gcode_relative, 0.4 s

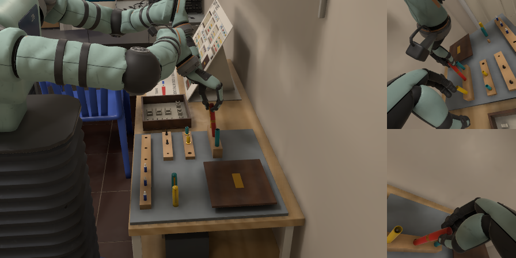R 541 -19 138, 9 1 -100, 85 -52 7, 5, tips 14 28 104, 21 47 105, 6 44 105. L 493 121 171, 0 0 -100, -49 87 0, 43, tips 13 -11 104, 20 -67 105, 5 -67 105. Base. Camera 392 -1082 661, 8 87 -48, 100 -9 0

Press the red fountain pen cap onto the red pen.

T1 G91 G1 X0.4 Y1.1 Z-9.5 A0.0 B0.0 C0.0 S0.0
T2 G91 G1 X-0.7 Y-0.2 Z0.4 A0.0 B0.0 C0.0 S43.8
